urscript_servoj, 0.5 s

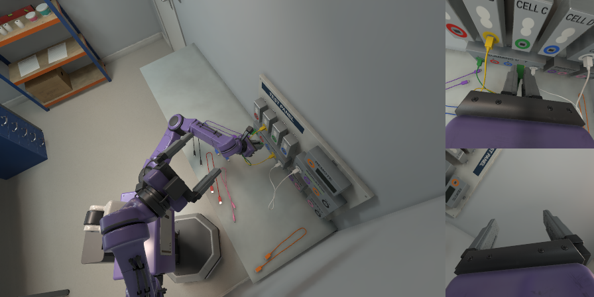R joints 157 1 105 31 89 82 -148, 407 61 785, 71 69 -16, -43 60 68, 94. L joints 109 61 95 107 27 107 31, 601 323 275, 68 28 -68, 38 -92 0, 15. Torso joints 690. Base. Camera 484 -160 1235, -5 46 -89, 99 -11 -12
servoj([2.7412, 0.0121, 1.8296, 0.5439, 1.5475, 1.4327, -2.5819]) # right
rq_move(0) # right
servoj([1.8984, 1.0585, 1.6504, 1.8596, 0.4762, 1.8717, 0.5336]) # left
rq_move(215) # left
set_torso([0.690])
set_base([0.000, 0.000, 0.0000])

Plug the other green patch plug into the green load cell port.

servoj([2.7404, 0.0137, 1.8299, 0.5475, 1.5476, 1.4316, -2.5800]) # right
servoj([1.8257, 1.0303, 1.6690, 1.7745, 0.4610, 1.7962, 0.5360]) # left
rq_move(255) # left
set_base([0.000, 0.000, -0.0002])
